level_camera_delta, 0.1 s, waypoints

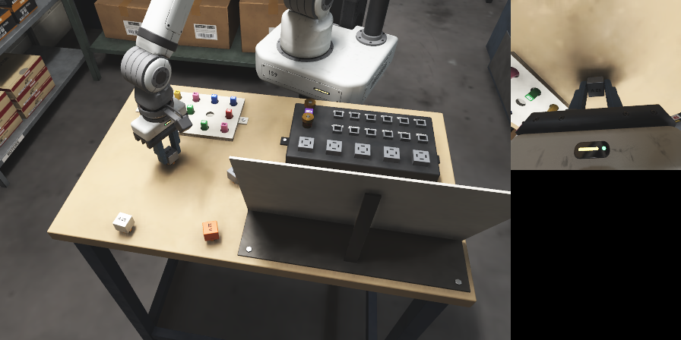R -204 648 606, 0 100 1, -63 1 -78, 30. Base. Camera 679, -1 76 65, 100 2 0

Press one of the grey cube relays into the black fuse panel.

R500499500500499500470 B499500500
